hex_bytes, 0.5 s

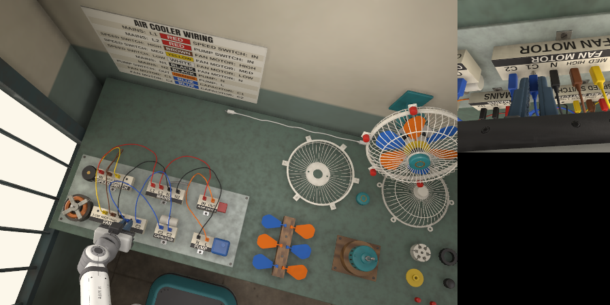R -336 1189 87, 13 85 51, -97 -1 25, 11. Base. Camera 1255, 0 96 27, 100 0 0

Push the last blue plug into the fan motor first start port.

8307FF8BC800800800FFF800800800
